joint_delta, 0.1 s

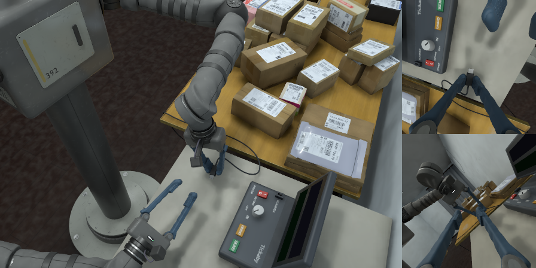R joints 34 38 -51 81 -44 71 -91, 523 -54 145, 2 99 15, 83 7 -55, 36. L joints 82 26 -92 103 -144 106 -32, 531 75 96, 19 7 -98, -95 -24 -20, 15. Camera 786 -348 878, -36 50 -79, 82 58 0

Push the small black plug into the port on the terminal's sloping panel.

R514492474511521463626500 L548488471565451520490485
